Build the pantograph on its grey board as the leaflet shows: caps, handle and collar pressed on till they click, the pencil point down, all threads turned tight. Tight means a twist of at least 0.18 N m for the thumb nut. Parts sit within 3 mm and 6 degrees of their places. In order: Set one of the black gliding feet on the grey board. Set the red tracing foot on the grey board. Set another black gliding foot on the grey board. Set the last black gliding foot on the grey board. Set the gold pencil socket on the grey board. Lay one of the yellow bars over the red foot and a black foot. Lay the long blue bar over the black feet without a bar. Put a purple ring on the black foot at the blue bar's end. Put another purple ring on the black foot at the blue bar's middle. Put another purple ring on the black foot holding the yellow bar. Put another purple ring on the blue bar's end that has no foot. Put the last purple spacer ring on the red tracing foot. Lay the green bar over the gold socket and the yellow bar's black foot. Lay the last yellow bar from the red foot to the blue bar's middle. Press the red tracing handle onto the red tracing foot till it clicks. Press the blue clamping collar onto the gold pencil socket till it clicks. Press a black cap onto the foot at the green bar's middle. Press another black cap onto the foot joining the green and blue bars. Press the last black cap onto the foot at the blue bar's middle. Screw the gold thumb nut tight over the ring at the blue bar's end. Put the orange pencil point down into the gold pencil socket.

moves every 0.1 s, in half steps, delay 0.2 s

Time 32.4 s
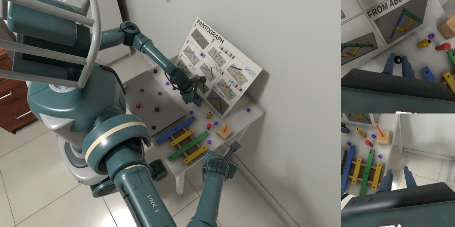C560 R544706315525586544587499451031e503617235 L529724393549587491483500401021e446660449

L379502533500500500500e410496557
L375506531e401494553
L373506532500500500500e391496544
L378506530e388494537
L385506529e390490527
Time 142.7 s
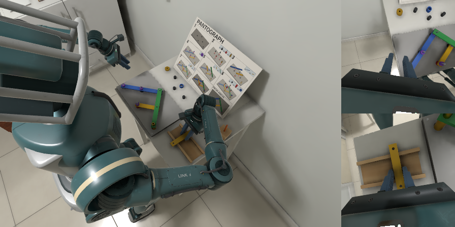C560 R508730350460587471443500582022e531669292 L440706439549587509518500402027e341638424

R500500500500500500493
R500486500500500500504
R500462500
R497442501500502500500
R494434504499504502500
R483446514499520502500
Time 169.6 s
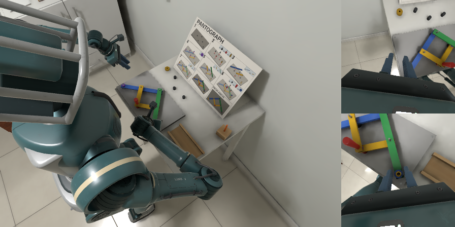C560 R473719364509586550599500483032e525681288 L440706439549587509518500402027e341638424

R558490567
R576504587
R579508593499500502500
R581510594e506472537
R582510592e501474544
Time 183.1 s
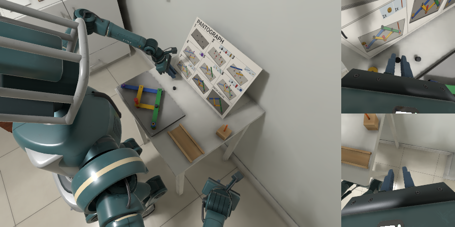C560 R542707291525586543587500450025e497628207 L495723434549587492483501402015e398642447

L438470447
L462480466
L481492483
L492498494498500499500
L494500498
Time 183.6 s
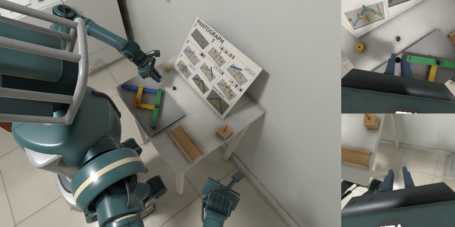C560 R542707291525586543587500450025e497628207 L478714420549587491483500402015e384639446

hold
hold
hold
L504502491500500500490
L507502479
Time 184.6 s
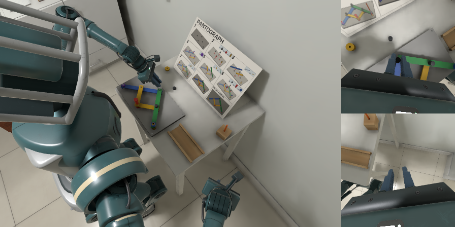C560 R542707291525586543587500450025e497628207 L480715412550586491483500402015e388641446

L501506492
L502506496
L500504500
hold
hold
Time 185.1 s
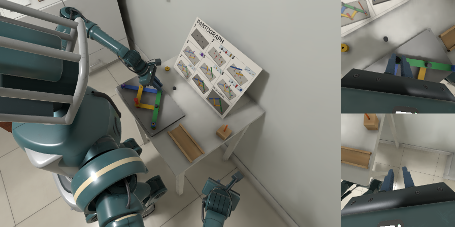C560 R542707291525587543587500450025e497628207 L481717410550586491483499402015e390642446

hold
L500502500
L500504500
L500506500
L500508500
L500510500e506498501
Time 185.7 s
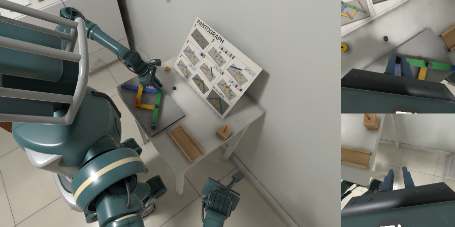C560 R542707291525586543587500450025e497628207 L481717410550586491483500402015e390643446

L500510500
L500510500
L500514500
L500516500
L497522501
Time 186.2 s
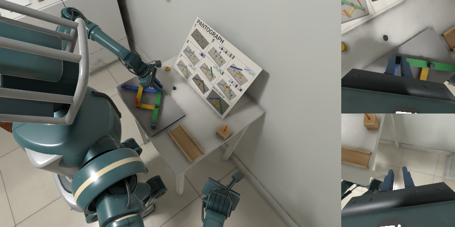C560 R542707291525586543587500450025e497628207 L481719410550586491483500402015e391643446

L497526501
L497530501
hold
hold
L496518500
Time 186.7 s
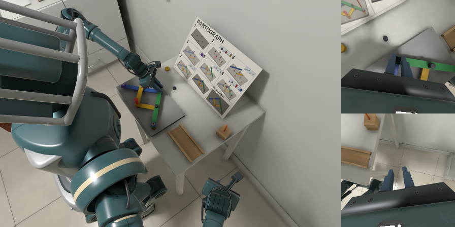C560 R542707291525586544587500450025e497628207 L481720410552585491482500402015e391644446

L496510500
L497508501
hold
hold
hold
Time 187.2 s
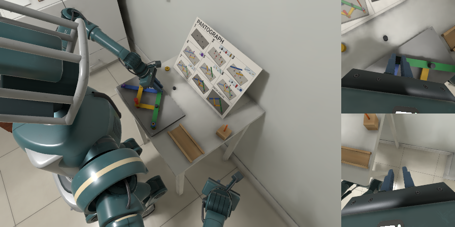C560 R542707291525586543587500450025e497628207 L481720410551586491482500402015e391643446

L500500500500500500500
hold
hold
hold
L500502500500500500515
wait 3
L500492500
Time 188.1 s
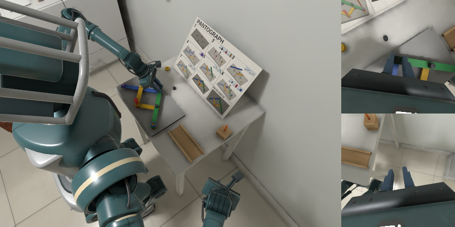C560 R542707291525586543587500450025e497628207 L481720410551586491482500402030e391644446

L502470501
L514464508
L541484526501500503500
L564506539
L564516539
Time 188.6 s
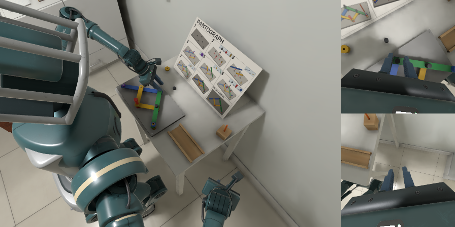C560 R542707291525586543587500450025e497628207 L483715411550586491483500402030e393641447

L550518530500498500500e546500498
L531512520
L517506512
L507504505
L504502502
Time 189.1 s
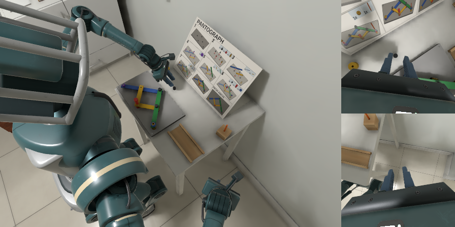C560 R542707291525587543587500450025e497628207 L497718419550586491483500401030e404642446

hold
hold
L504528500
L507554499500502500500
L507554499
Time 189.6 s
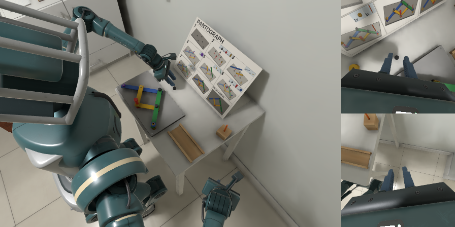C560 R542707291525586543587500450025e497628207 L498721420550586492483500401030e405643446

L504540500
L503522499
L502510501
hold
hold
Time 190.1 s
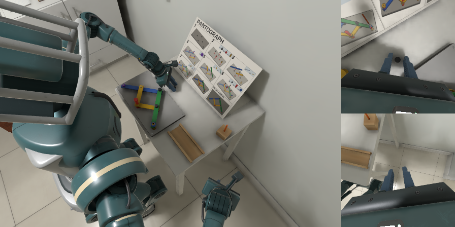C560 R542707291525586543587500450025e497628207 L499730420550586491483500402030e408648445

hold
L500500500502500501482
hold
hold
hold
hold
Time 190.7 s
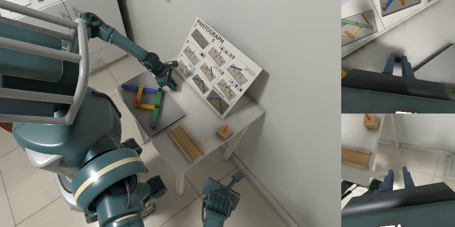C560 R542707291525586543587500450025e497628207 L499730420549587492483501402016e408648445

hold
L500486500498500499496
L500462500
L487444499500502500500e480466506
L466442498501504503500
L434454497499510502500
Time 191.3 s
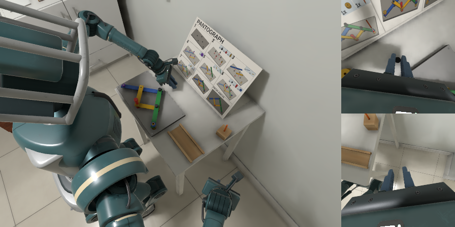C560 R542707291525587543587500450025e497628207 L498723419550586491482500402015e406644446

L398476495500516500500
L376490494500518500500
L372490494499520502500
L378492495499520502500
L387494495499518502500
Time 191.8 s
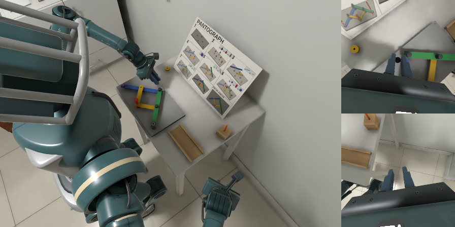C560 R542707291525586543587500450025e497628207 L471715419548587485469500405015e376640444

L410496496499514502500
L444498498500508500500
L472500499500504500500
L487500501499502502500
L495500502499502502500
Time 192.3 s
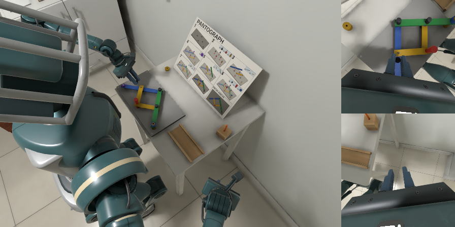C560 R542707291525586543587500450025e497628207 L450714418546586480459500409015e355639435

L499500502
hold
hold
L511502494500500500490
L522504490
L526506490
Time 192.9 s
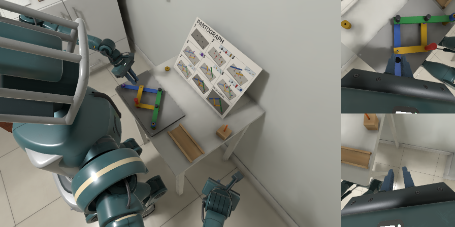C560 R542707291525586543587500450025e497628207 L450714418545587479458500409015e356639435

L526508491
L518508493
L511508496
L505506498
L503504499
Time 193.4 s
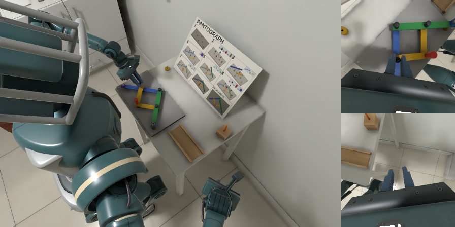C560 R542707291525587543587500450025e497628207 L456716415545587479458500409015e363640439

L500502500
hold
hold
L499502502
L499504502
L498506499
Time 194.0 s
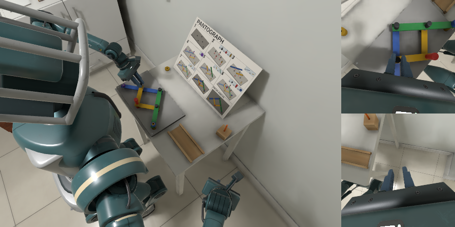C560 R542707291525586543587500450025e497628207 L456717415545587479458500409015e363640439

L500508500
L500510500
L500510500
L500512500
L500514500
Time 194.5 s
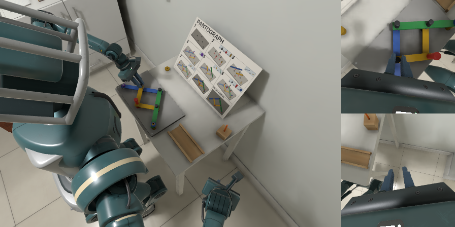C560 R542707291525586543587500450025e497628207 L456719415545587479458500409015e364640440

L498518499
L498522499
L499526502
L499530502e518502508
Le518500508
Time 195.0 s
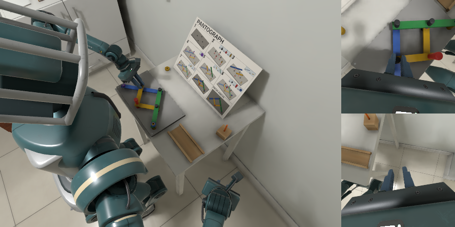C560 R542707291525586543587500450025e497628207 L456720415546586479458501409015e364640440

hold
L497516501
L497508501
L497506501
hold
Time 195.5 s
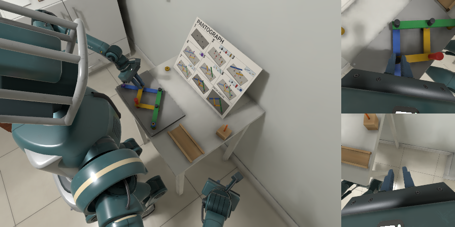C560 R542707291525586543587500450025e497628207 L456720415546586479458500409015e364640440

hold
hold
L500500500500500500500
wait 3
L500500500500500500527
hold
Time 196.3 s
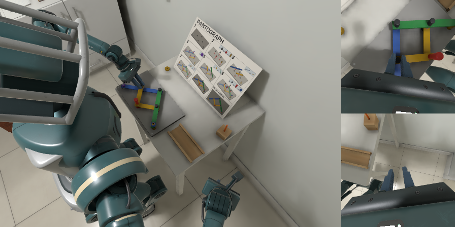C560 R542707291525586543587500450025e497628207 L456720415546586479458500409015e365640440

hold
hold
hold
hold
L499492502
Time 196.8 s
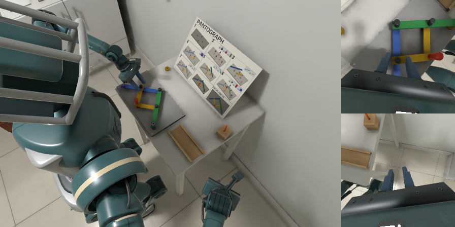C560 R542707291525586543587500450025e497628207 L456720415546586479458500409042e365640440

L501470503
L511460516503500503500
L534478547508500517500
L555500574510498526500
L567512588513498530500
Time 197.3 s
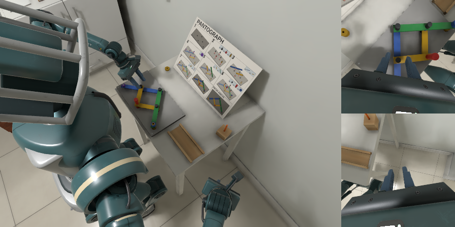C560 R542707291525586543587500450025e497628207 L458714418543588480458501409042e367639441

L569514593515500531500e623488527
L569514593514500532500e627486514
L566514590515500531500e625496504
L557514579512500527500e612500492
L545512563510500522500
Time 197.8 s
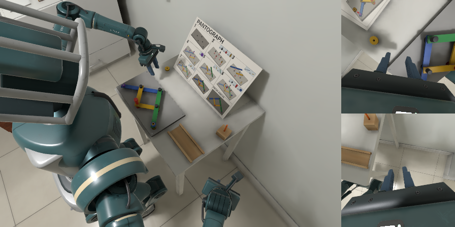C560 R542707291525587543587500450025e497628207 L477718443515599493458500409042e401636447

L526508540508500512500
L512506523506500507500
L506502511
L504502506
hold
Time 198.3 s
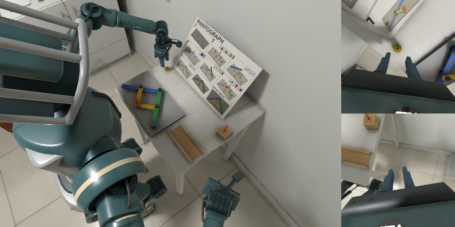C560 R542707291525586543587500450025e497628207 L486720455501600500458500409042e416637444

hold
L501520498
L504538495
L507548494499500502500
L508546497
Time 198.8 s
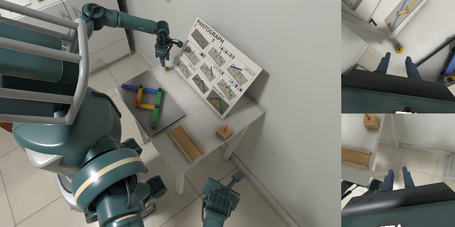C560 R542707291525586543587500450025e497628207 L486723455501600500458500409042e417640444

L505536498
L503520499
L503508499
L501504498
hold
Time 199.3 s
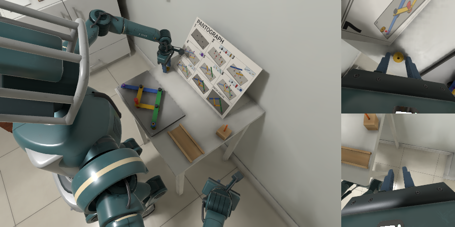C560 R542707291525587543587500450025e497628207 L488732454500600499458500409042e421644443

hold
hold
L500500500500500500481
hold
hold
hold
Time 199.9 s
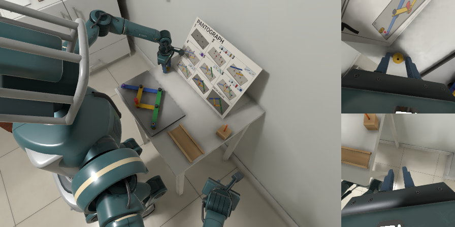C560 R542707291525586543587500450025e497628207 L488733454500600500458500409036e421644443

hold
hold
L496490498500496500500
L492472494500492500500
L479464484500474500500
L456472470500448500500
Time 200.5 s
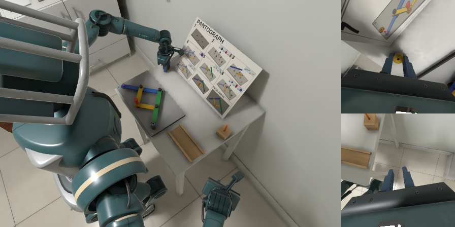C560 R543707291525587543587500450025e497628207 L487731454500600500460500408026e419642443

L441482459500432500500
L438486456500426500500e442476512
L437486455500422500500
L437486455500422500500
L435488454497424501500
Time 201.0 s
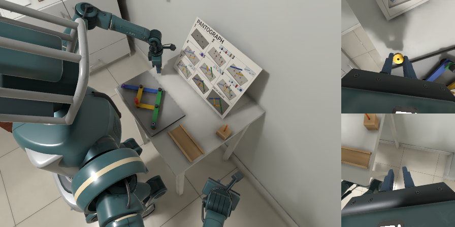C560 R542707291525586543587500450025e497628207 L473724444501600500514500401026e403636447

L435488454497424501500
L434488456500422500500
L436486457500424500500
L437486455499424502500e443496491
L437486455499424502500
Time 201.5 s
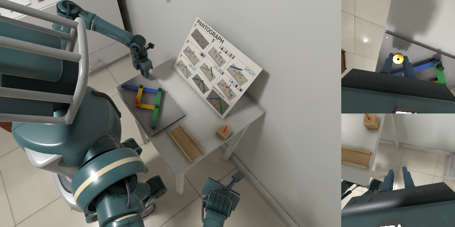C560 R542707291525586543587500450025e497628207 L455721432501600500577500436026e385636446

L440488457500428500500
L445490461500434500500
L456492470500448500500
L475494483500468500500
L489498491499484502500
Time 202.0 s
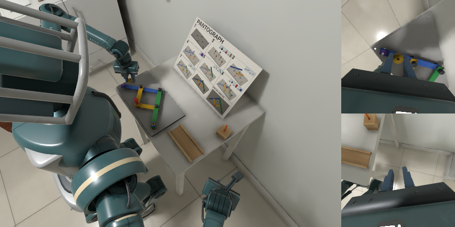C560 R542707291525586543587500450025e497628207 L439717420500600500600500498026e370637442

L493500495
L496500498498498499500
hold
hold
hold
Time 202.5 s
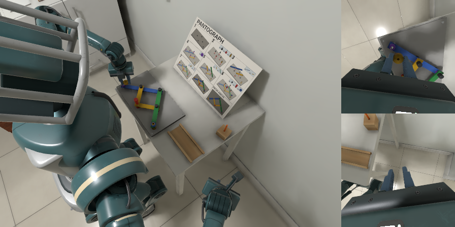C560 R542707291525586543587500450025e497628207 L436716418500600500600500509026e368637441

L491502505502500501490
L483504510
L478506510
L478508510
L483508508
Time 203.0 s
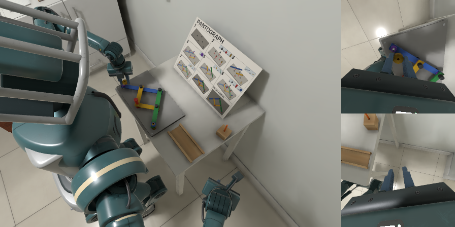C560 R542707291525586543587500450025e497628207 L433717420500600500600500509026e364638440

L491508505
L497506503
L499504502
hold
hold
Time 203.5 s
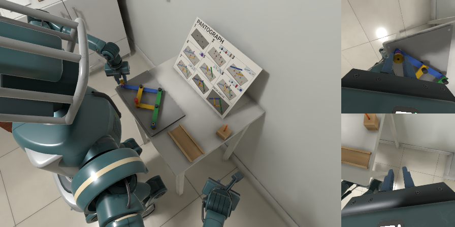C560 R542707291525586543587500450025e497628207 L430719421500600500600500509026e362638439

hold
L499500497498500499500
L499502497
L498504499
L500508500
L500510500
